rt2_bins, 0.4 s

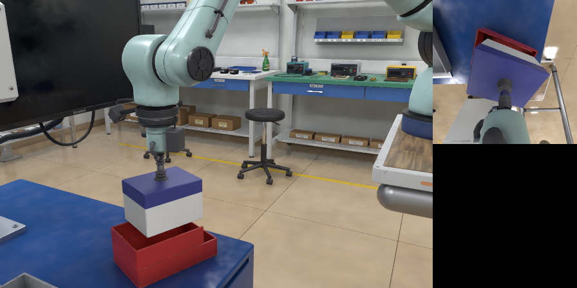R 684 366 157, 0 0 -100, 21 -98 0, 0. Camera 305 843 395, 47 -84 -28, -87 -49 -1

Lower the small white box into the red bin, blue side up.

0 128 127 122 128 128 128 255
